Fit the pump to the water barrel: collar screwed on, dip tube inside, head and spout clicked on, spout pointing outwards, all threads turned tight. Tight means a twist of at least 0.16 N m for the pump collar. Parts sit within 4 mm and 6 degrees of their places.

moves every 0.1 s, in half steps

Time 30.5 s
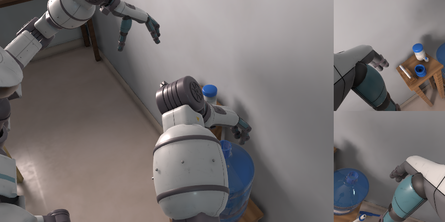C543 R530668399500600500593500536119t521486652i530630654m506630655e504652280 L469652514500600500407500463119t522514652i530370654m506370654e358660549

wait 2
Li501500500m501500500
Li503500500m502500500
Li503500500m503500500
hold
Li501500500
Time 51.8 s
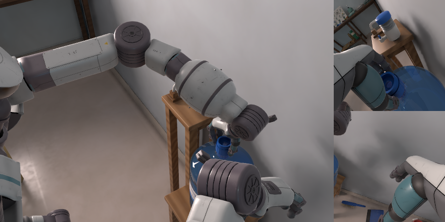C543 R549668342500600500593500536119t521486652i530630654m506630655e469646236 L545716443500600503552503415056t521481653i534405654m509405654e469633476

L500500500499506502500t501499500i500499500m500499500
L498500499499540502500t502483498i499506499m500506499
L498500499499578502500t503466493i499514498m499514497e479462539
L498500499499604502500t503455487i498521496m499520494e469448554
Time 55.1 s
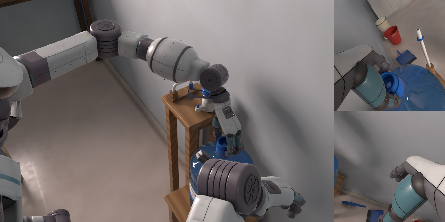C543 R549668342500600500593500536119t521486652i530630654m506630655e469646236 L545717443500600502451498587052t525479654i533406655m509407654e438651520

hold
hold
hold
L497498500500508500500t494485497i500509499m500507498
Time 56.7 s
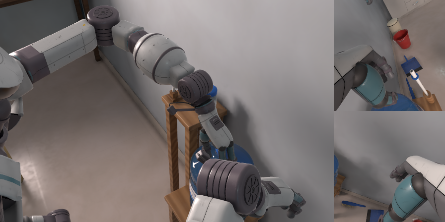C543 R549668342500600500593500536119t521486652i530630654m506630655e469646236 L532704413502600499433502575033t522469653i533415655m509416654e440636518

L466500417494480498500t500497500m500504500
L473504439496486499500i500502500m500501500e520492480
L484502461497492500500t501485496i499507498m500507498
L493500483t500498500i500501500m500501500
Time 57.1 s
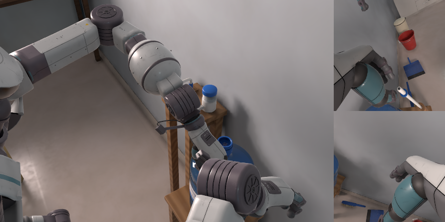C543 R549668342500600500593500536119t521486652i530630654m506630655e469646236 L527704400503600497426505567024t522464653i533420654m509419654e444634514

L496500495500498500500t500494499i500504499m500503499
L500500500t499506502i501497501m500498501
Lm500498501
L502504501t500502501i500499501m500500501
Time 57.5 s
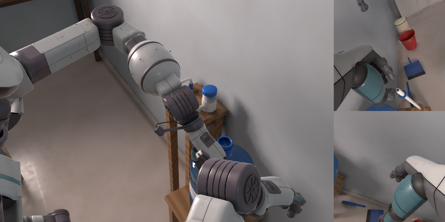C543 R549668342500600500593500536119t521486652i530630654m506630655e469646236 L527704399504600497425505566022t521463653i534420655m509420654e444634514

L507520500498498499500t500497500i500502500m500501500
L513540502498496499500t500499500i500502500
L510560503e506532495
L504564501
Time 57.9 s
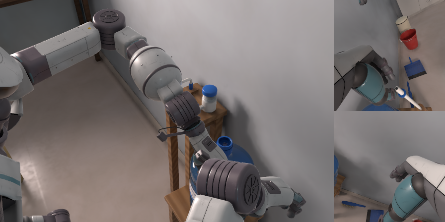C543 R549668342500600500593500536119t521486652i530630654m506630655e469646236 L529711400504600496424506565020t521462653i534421655m509421654e445638513

L500550500
L500530500t500498500i500502500m500501500
Lt500495500i500506500m500505500
hold
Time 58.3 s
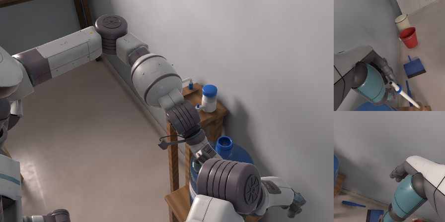C543 R549668342500600500593500536119t521486652i530630654m506630655e469646236 L529718399504600496424506565017t521461653i534424655m509422654e446643513

Lt500495500i500506500m500505500
Lt500496500i500506500m500505500
Lt500498500i500504500m500505500
Lt500501500i500500499m500505500
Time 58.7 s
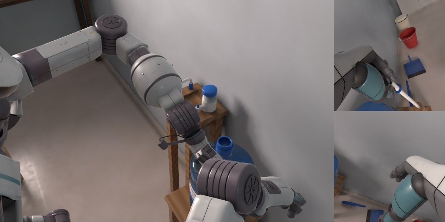C543 R549668342500600500593500536119t521486652i530630654m506630655e469646236 L529718399504600496424506565008t521457654i534429656m509429654e446643513

Lm500505500
L500502500m500505500
Lt501495499i499504500m500500499
Lt501491498i499506499m500500499
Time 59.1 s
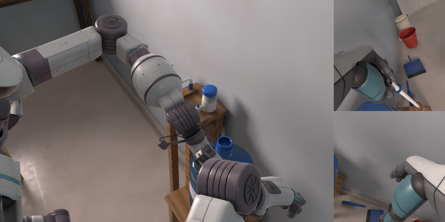C543 R549668342500600500593500536119t521486652i530630654m506630655e469646236 L529718400504600496424506565006t521458654i534428655m509434654e446643513

L500496500t501494498i499505499m500498499
L500480500
L500458500
L500426500t501495499e496452502
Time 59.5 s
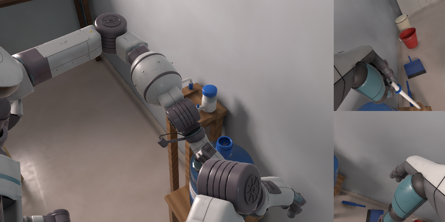C543 R549668342500600500593500536119t521486652i530630654m506630655e469646236 L529715400504600496424506565005t521457653i534429655m509433653e445641513

L500400500m500501500e495438504
L500382500t501494499e492426501
L500382500t502494499
L503374500t502493498i499505498
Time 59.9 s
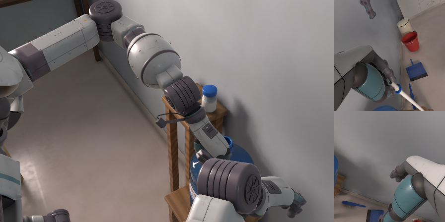C543 R549667342500600500593500536119t521486652i530630654m506630655e469645236 L529692399505600496424506565004t520456653i534429655m509433653e443627514

L500386500t502493498m500501500e492442497
Re503504502 L502382501i499506498e492438494
L503380500t502493498e493438490
L502380501e493446490
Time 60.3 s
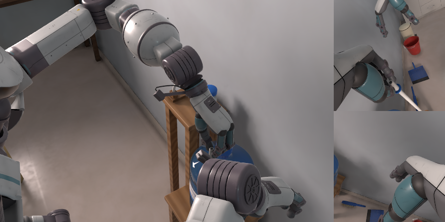C543 R549668342500600500593500536119t521486652i530630654m506630655e469646236 L529668399504600496424506565003t520455653i534429655m509434653e442616513

L502380501e491444489
L502382501e492448487
L504382505e493450485
L508384516e492454487
